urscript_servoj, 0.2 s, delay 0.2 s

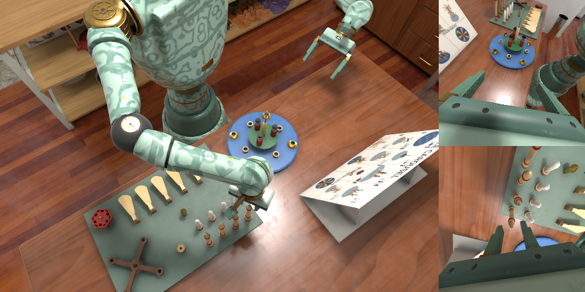R joints 86 37 -96 67 -120 91 -101, 573 -288 917, 0 0 -100, -97 -25 0, 36. L joints 49 59 -53 87 -86 86 70, 454 255 945, -6 -77 -63, -100 9 0, 110. Torso joints 363. Base. Camera 716 -517 1765, -35 33 -88, 75 66 -5
servoj([1.5028, 0.6460, -1.6739, 1.1729, -2.0887, 1.5884, -1.7571]) # right
rq_move(171) # right
servoj([0.8483, 1.0237, -0.9310, 1.5134, -1.5062, 1.5041, 1.2241]) # left
rq_move(0) # left
set_torso([0.363])
set_base([0.000, 0.000, 0.0000])

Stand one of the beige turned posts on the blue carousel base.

servoj([1.4266, 0.6135, -1.6681, 1.1047, -2.0866, 1.5086, -1.7527]) # right
